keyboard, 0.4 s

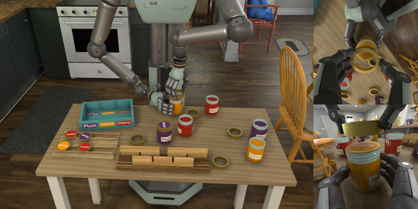R 86 860 1293, 80 8 -59, -59 0 -80, 64, tips 0 -43 145, 23 38 147, 0 39 146, -23 39 146. L 96 768 1284, -3 100 -2, 75 3 66, 64, tips 0 39 145, 23 -36 146, 0 -43 147, -23 -36 147. Base. Camera 1703, -1 55 84, 100 2 0

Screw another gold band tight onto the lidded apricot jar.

R> x15 L> a6 f19 w8 x15
